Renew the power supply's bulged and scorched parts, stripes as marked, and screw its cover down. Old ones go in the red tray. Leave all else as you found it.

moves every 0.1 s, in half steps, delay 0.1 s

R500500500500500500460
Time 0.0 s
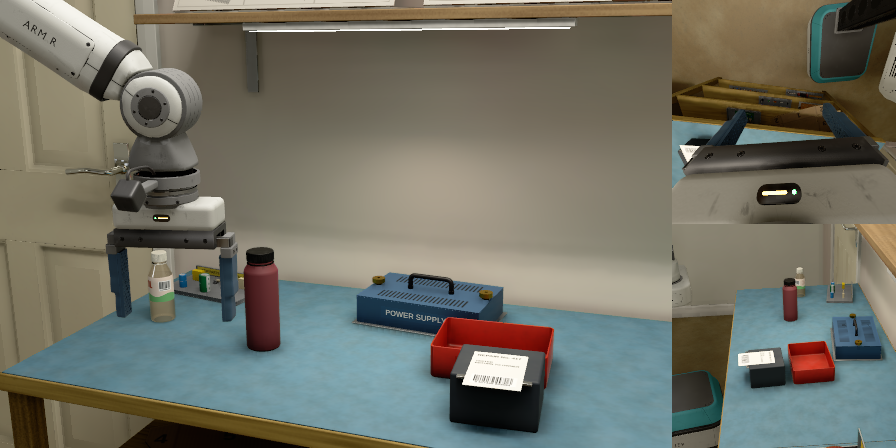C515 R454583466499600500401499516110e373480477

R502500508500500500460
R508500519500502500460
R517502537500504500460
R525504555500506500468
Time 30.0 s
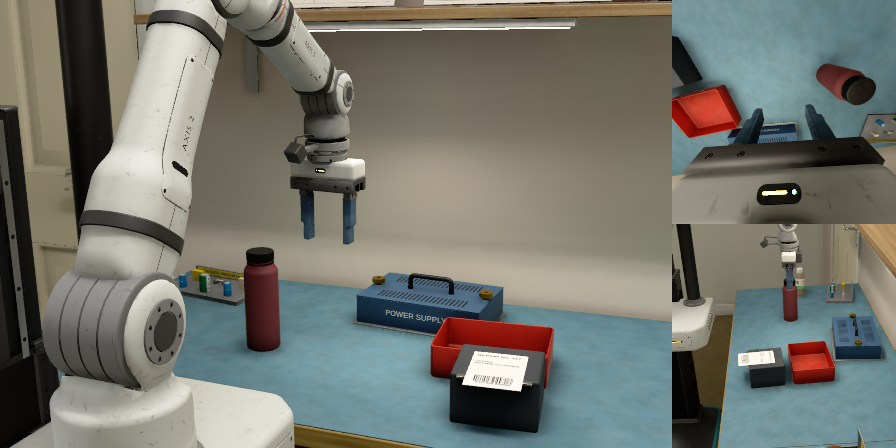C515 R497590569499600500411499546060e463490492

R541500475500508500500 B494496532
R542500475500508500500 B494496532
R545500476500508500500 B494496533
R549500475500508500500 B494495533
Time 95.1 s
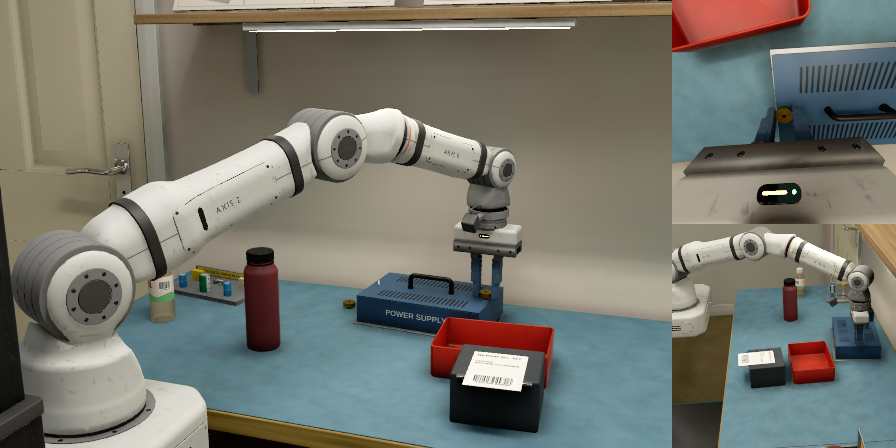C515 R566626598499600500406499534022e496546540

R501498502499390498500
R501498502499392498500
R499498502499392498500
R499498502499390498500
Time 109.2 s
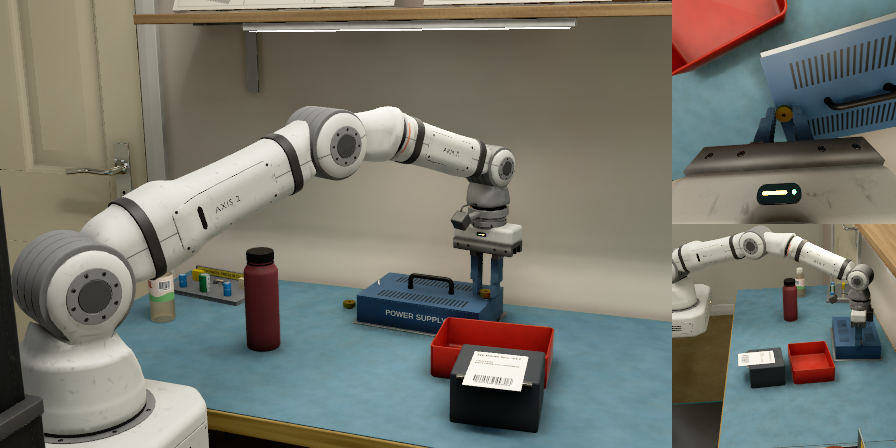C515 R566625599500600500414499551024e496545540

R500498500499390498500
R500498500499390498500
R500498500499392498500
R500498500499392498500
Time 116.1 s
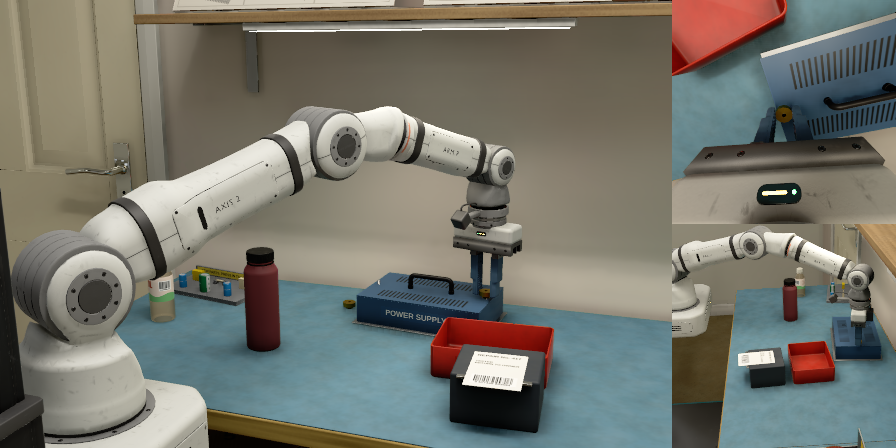C515 R566625598500600500414500552023e496545540

R501498502499390498500
R501498502499392498500
R501498502499392498500
R501498502501390498500
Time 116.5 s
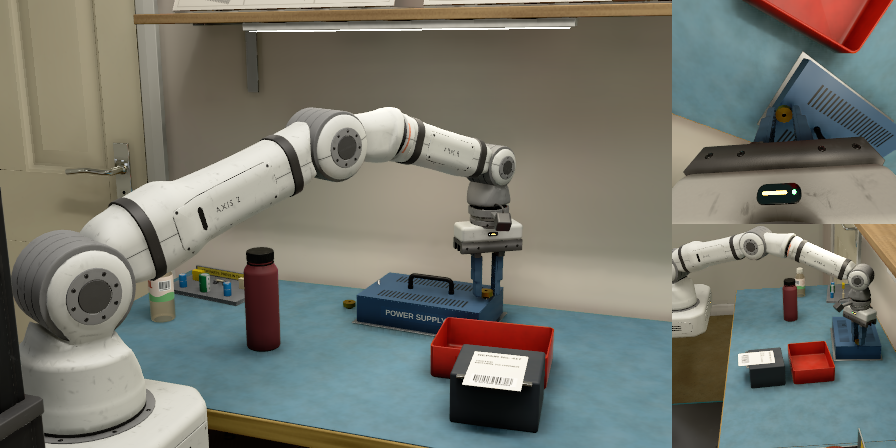C515 R566625598499600500404499472023e496546540

R499498502501390498500
R499498502499392498500
R499498502500392500500
R498498501500392500500
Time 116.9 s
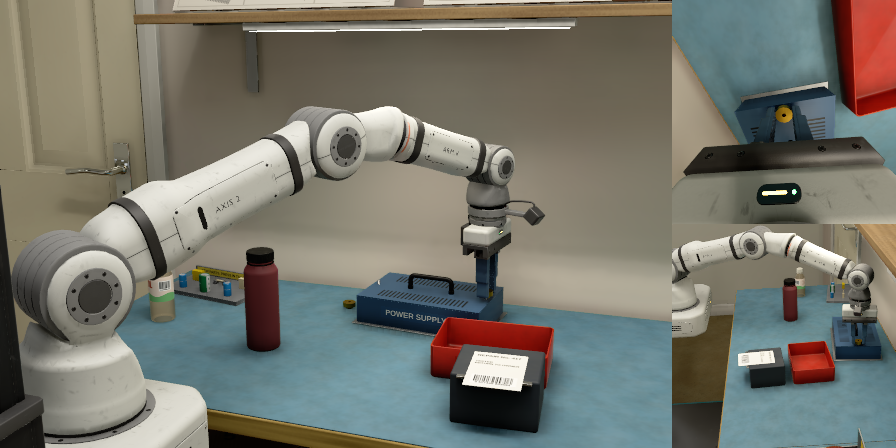C515 R566625599500600500455500411023e496546541

R498498501500392500500
R498496501500398500511
R498498501500436500500
R498498501500478500500
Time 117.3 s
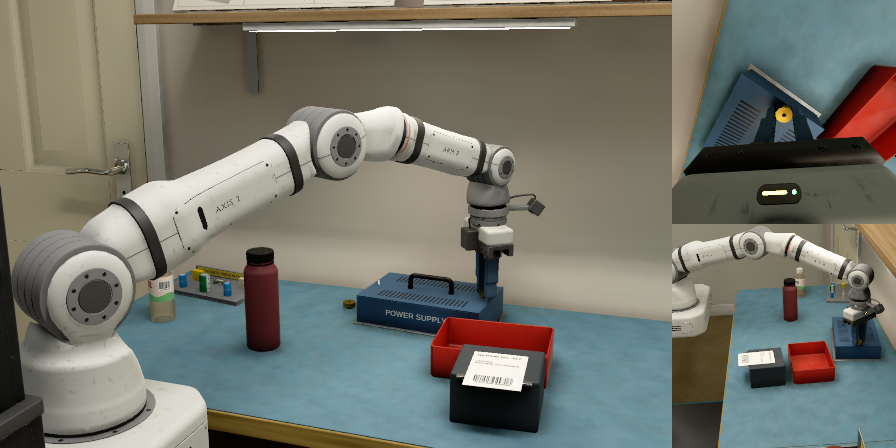C515 R566625599500600500533500405023e496545540

hold
R501500498500508500500
R501500498500544500500
R500498500500584500500
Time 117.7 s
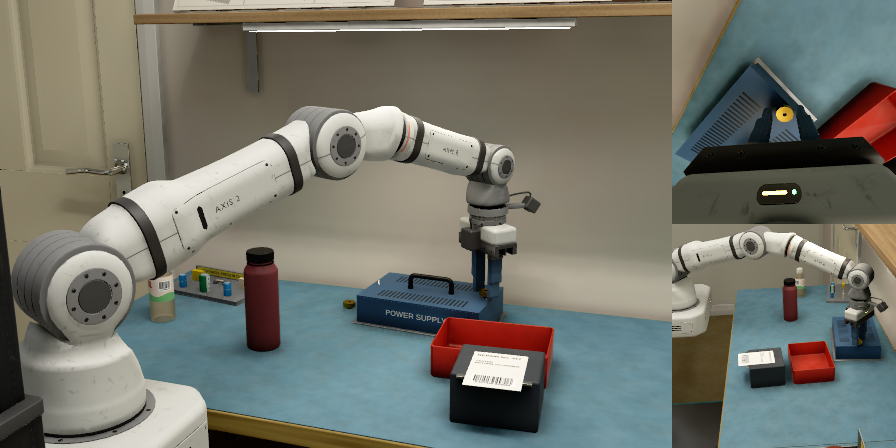C515 R566624599500600500540500408034e496545540

R500500500500604500500
R500500500500606500500
R499500498502606501500
R500500500502606501500
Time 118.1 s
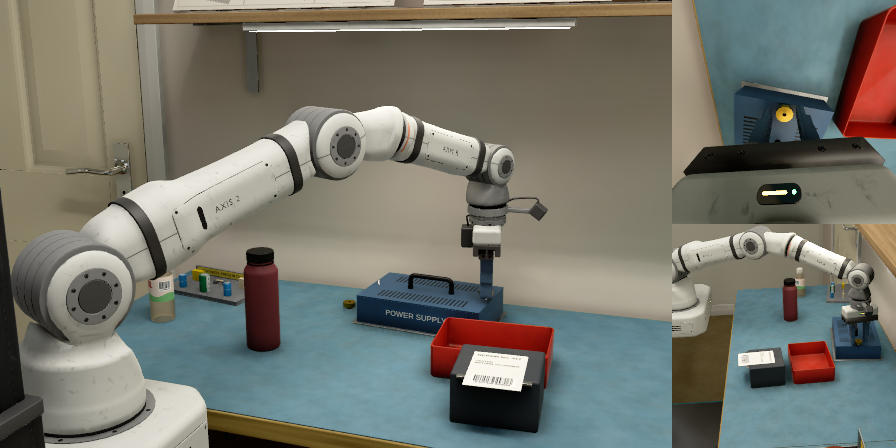C515 R566624599500600500471500404034e496546541

R500500500500608500500
R498500501500608500500
R498500501501606502500
R499498498501606502500
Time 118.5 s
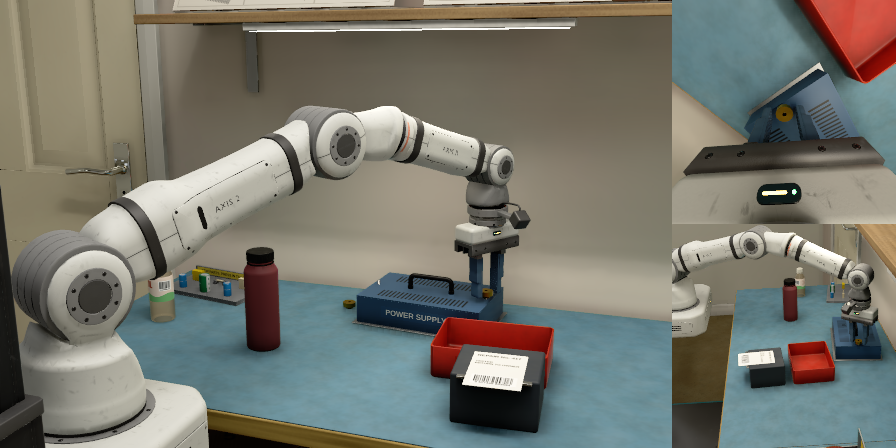C515 R566625599500600500411500455034e496545540

R501500498500606500500
R500498500502606499500
R500500500502606501500
R500500500501606502500
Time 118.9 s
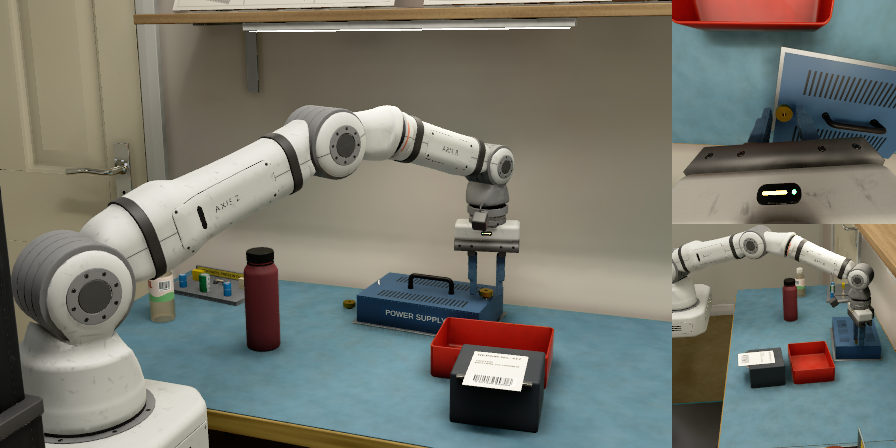C515 R566624599501600500406500533034e496545540

R500500500501606502500
R498500501500606500500
R499500498500608500500
R500500500502608499500
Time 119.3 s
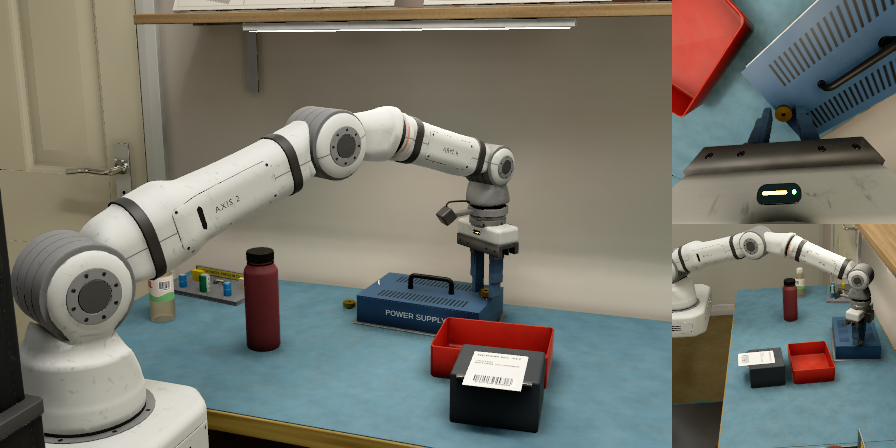C515 R566624599500600500458500591034e496545541

R500498500502606499500
R500498500501606502500
R500500500501606502500
R500502500502606499500
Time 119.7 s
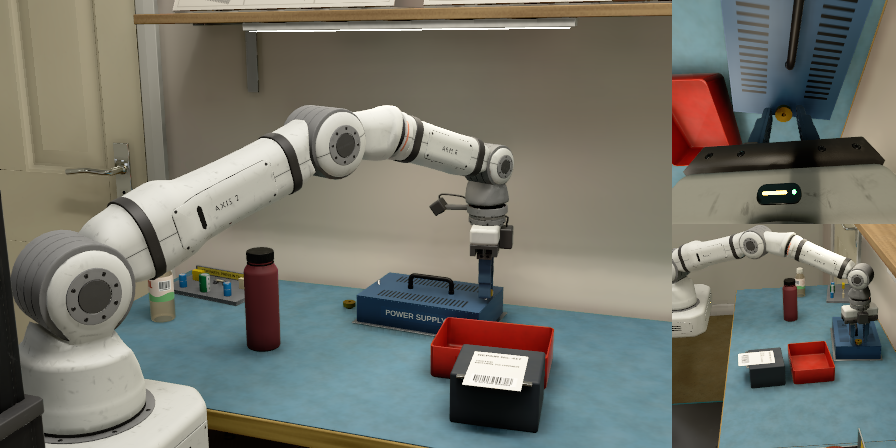C515 R566624599500600500537500593034e496546541

R500498500502606499500
R499498498502606501500
R501502498501608502500
R500500500500600500500
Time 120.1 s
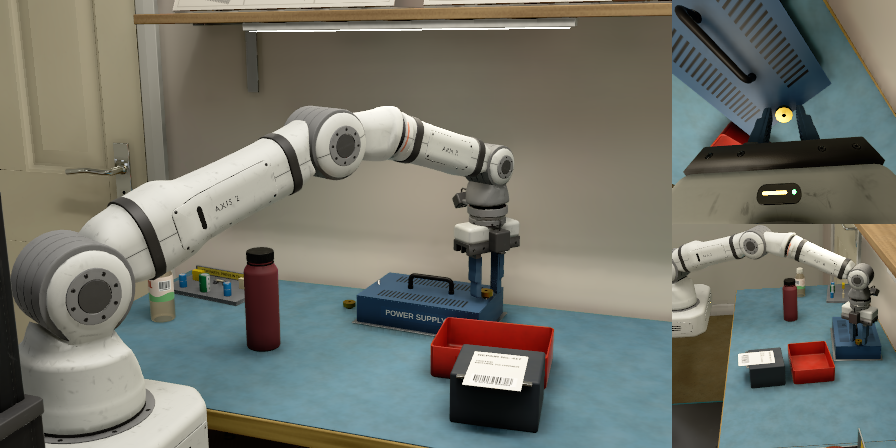C515 R566625599500600500592500538034e496545540

R498500501500562500500
hold
hold
R500498500500500500466
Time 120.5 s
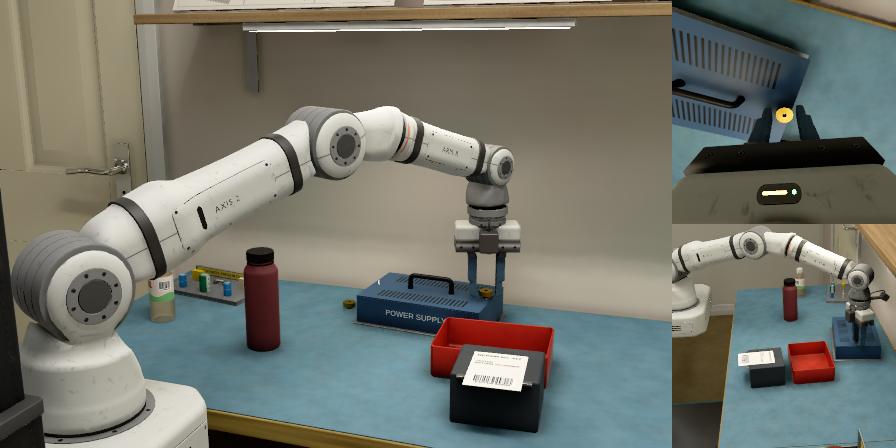C515 R566625599500600500600500491034e496545540

hold
R500500500
hold
hold
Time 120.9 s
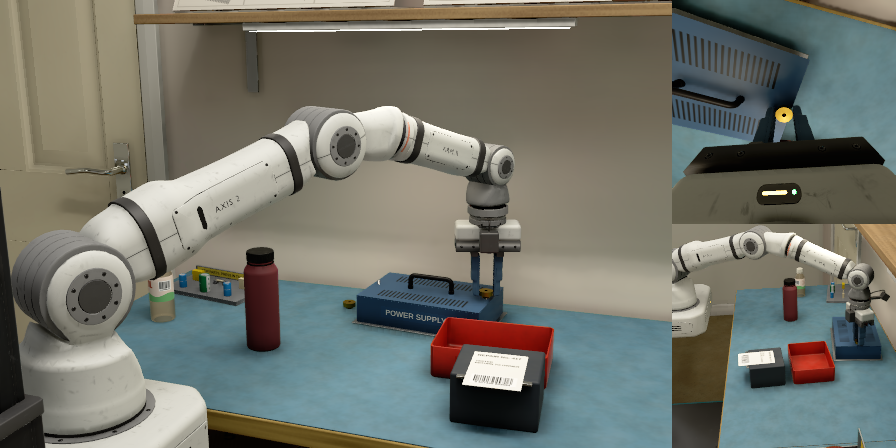C515 R566625599500600500600500491024e496545541

hold
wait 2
R500500500500454500500
R500500500500410500500
R500500500499394498500
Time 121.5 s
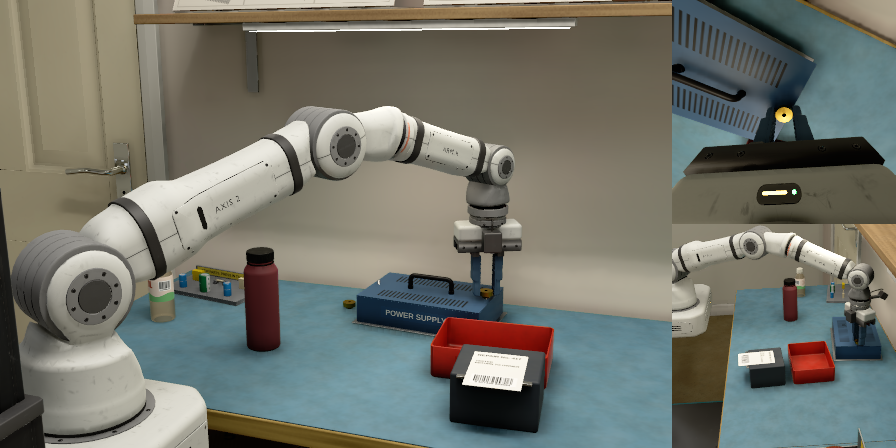C515 R566625599500600500599500514024e496546540

R500498500499392498500
R500498500499392498500
R500498500499392498500
R500498500499392498500
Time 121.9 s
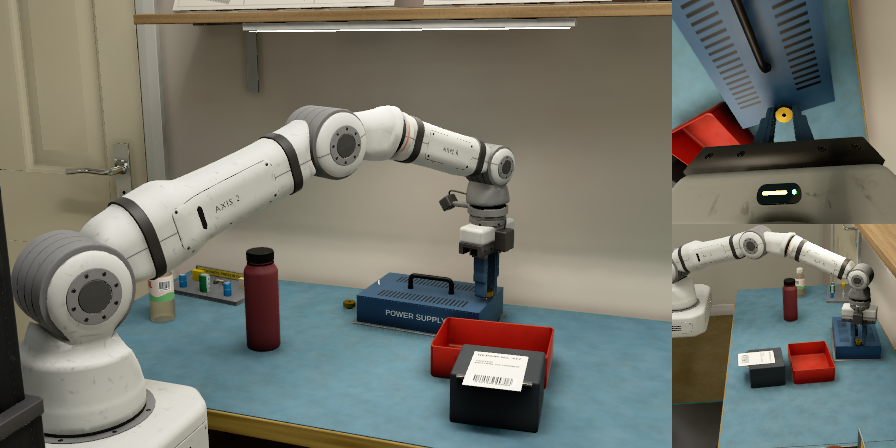C515 R566624599500600500558500582024e496545540

R500498500499392498500
R500498500499392498500
R500496500499392498500
R501496502499392498500
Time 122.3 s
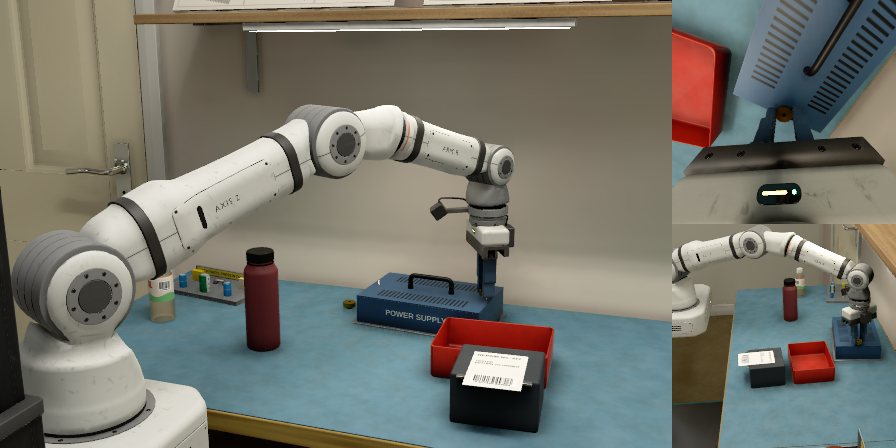C515 R566624599500600500480500598024e496545540

R501496502498392499500
R501496502498392499500
R501496502499392498500
R501496502499394498500
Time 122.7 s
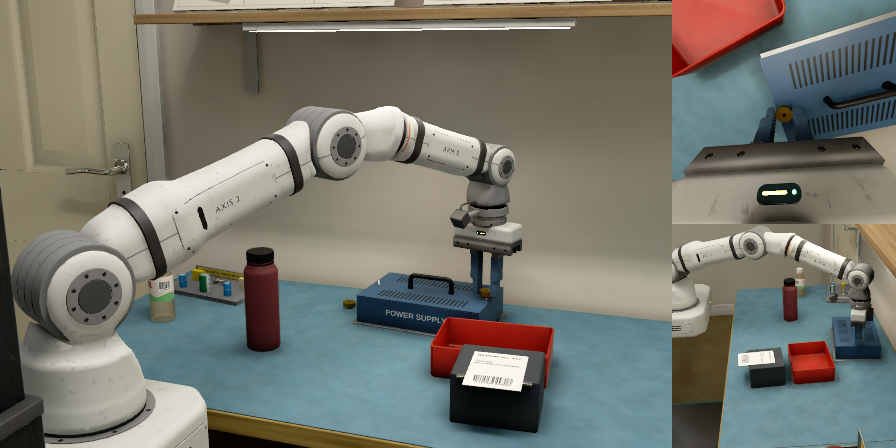C515 R566624598499600500415500553024e496546540

R501496502499394498500
R501496502499392498500
R501496502499398498500
R501496502501436498500
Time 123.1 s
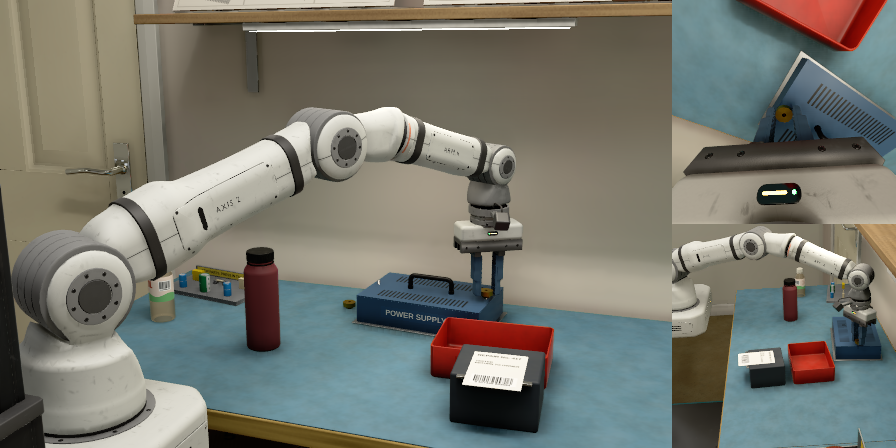C515 R566624598499600500403499476024e496546540

R501496502501478498500
hold
hold
R501496502501474498500
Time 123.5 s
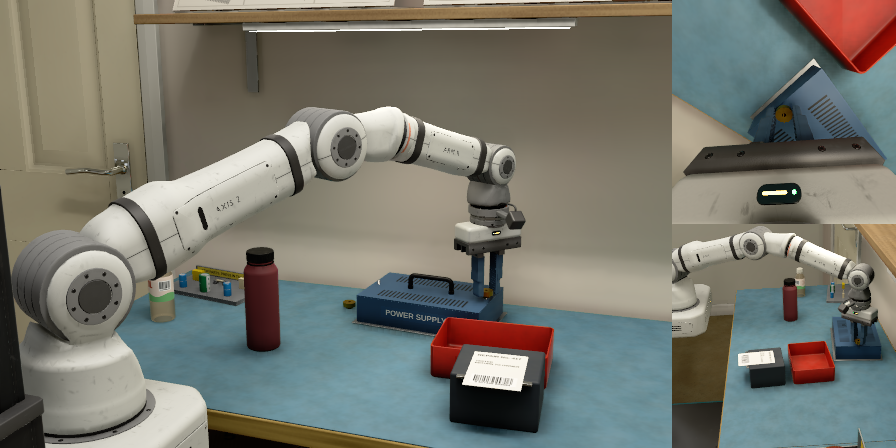C515 R566624598499600500409499458024e496546540

R501496502501446498500
R499496502499438498500
R499496502499442498500
R499496502502462499500
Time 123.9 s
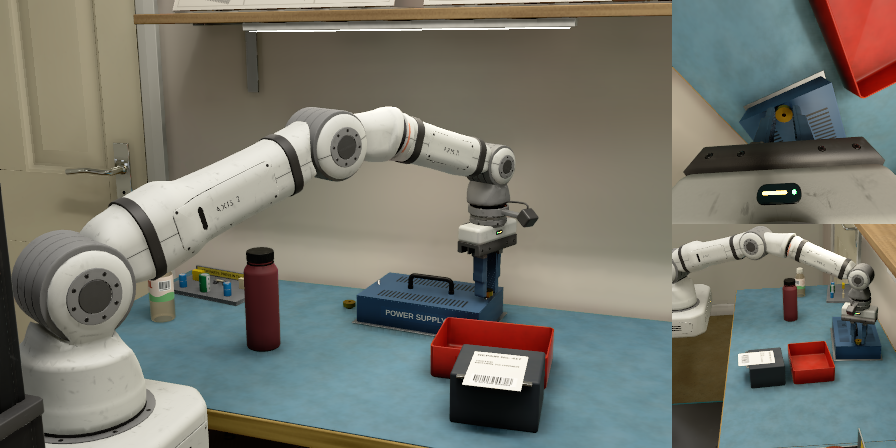C515 R566624599500600499431499428024e496546541

hold
hold
hold
R498496501502474499500
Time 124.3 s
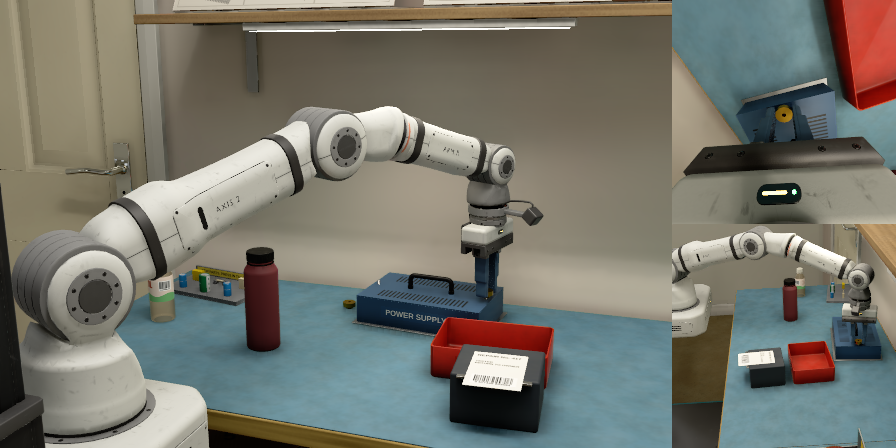C515 R566624599500600500440499420024e496546540

R499496502502448499500
R498496501502438499500
R498496501501442498500
R500498500500464500500
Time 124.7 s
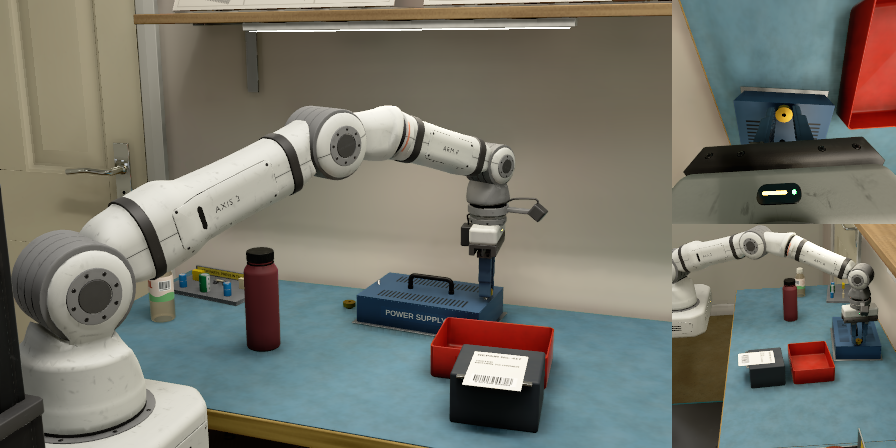C515 R566624599500600500472500404024e496545540

hold
R500502500500498500500
hold
hold
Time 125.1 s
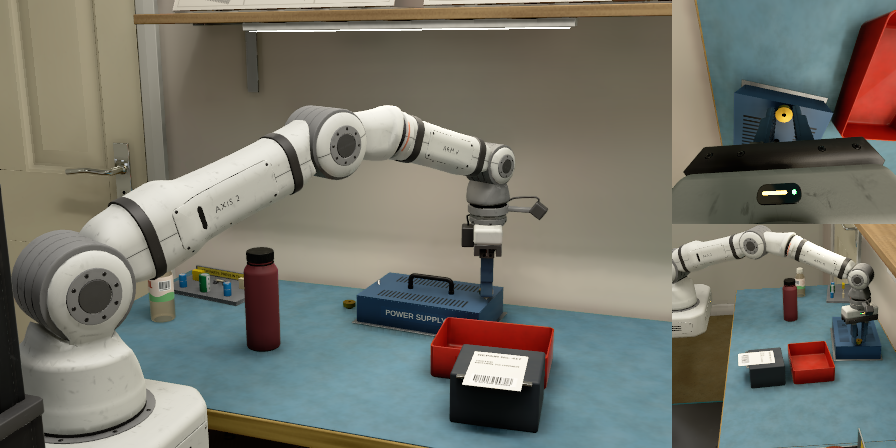C515 R566624599500600500483500401024e496545540

R500490500
R498478501
R494466500
R484464501
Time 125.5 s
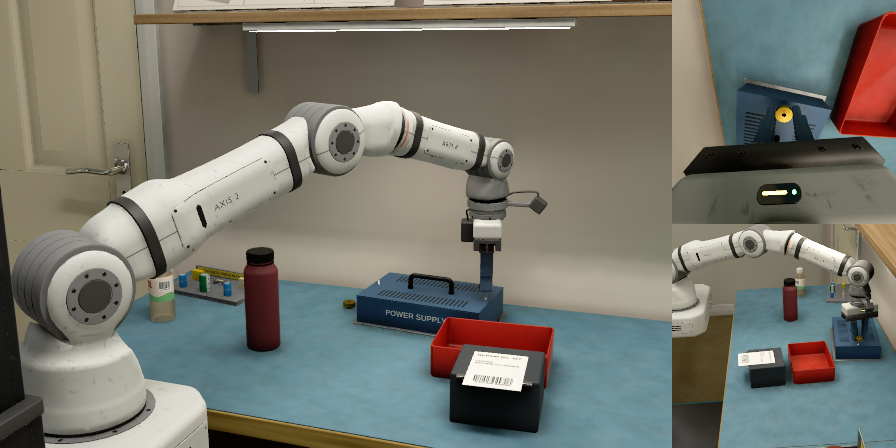C515 R566621599500600500483500401024e496544540

R462476507500502500500
R439490512500504500500
R415498517500506500500
R397498519500508500500
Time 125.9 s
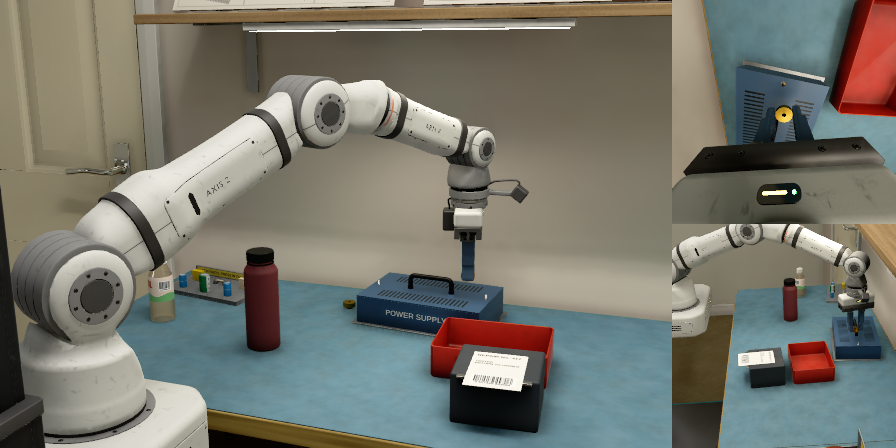C515 R556617601501600500481500402024e491534540

R385498520501508502500
R382498523499508502500
R382500523499508502500
R382500523500508500500
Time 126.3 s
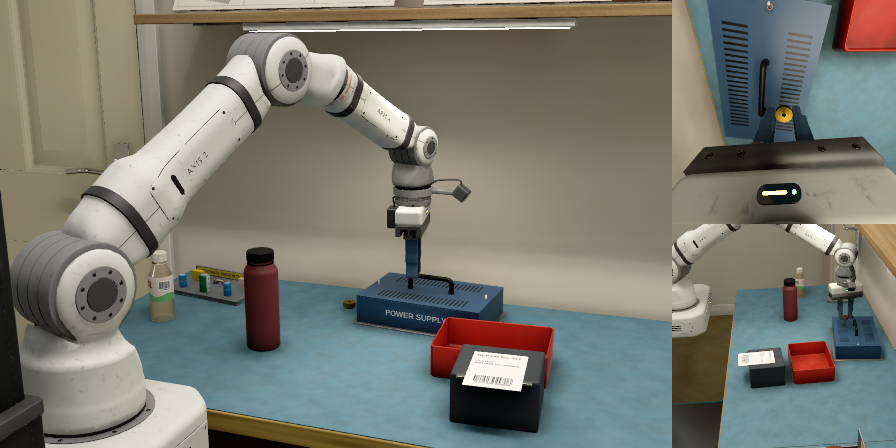C515 R531617606500600500475500403024e477520541

R385500522500508500500
R391502520501506502500
R413518516501506502500
R436536511
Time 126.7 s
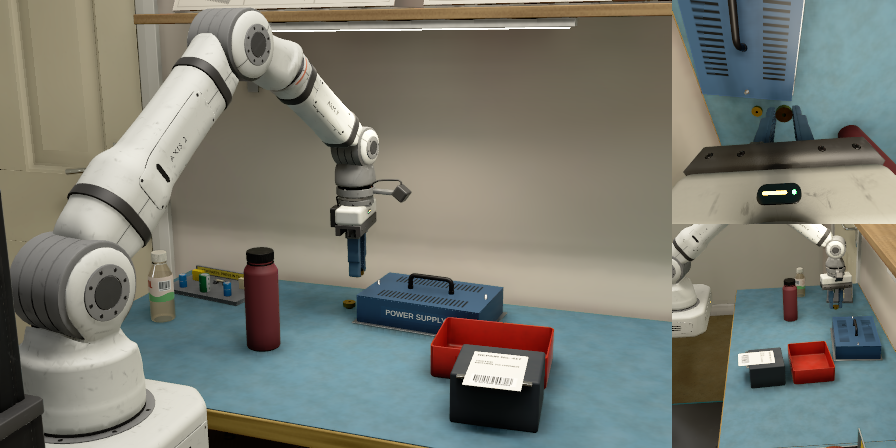C515 R507618610500600500470500405024e464511543

R465560509500502500500
R485578505
R496576501
R500560500
